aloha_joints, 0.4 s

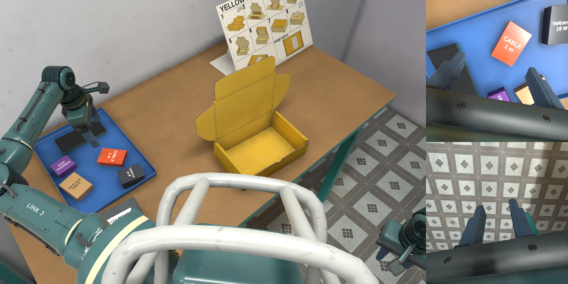R joints 104 48 -107 111 96 -80 60, 430 -194 95, 2 0 -100, -2 100 0, 35. L joints 102 101 -94 79 95 -93 113, 303 645 117, 12 -12 -99, -71 -70 -1, 91. Torso joints 364. Base. Camera -32 -23 879, 51 37 -78, 58 -82 -1
[1.773, 1.771, -1.645, 1.381, 1.663, -1.615, 1.971, 0.83, 1.817, 0.834, -1.862, 1.940, 1.675, -1.401, 1.050, 0.32, 0.364, 0.000, 0.000, 0.000]

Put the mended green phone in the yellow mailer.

[1.706, 1.636, -1.663, 0.864, 1.710, -1.505, 2.001, 0.83, 1.817, 0.833, -1.862, 1.939, 1.675, -1.401, 1.050, 0.32, 0.364, 0.000, 0.000, 0.000]
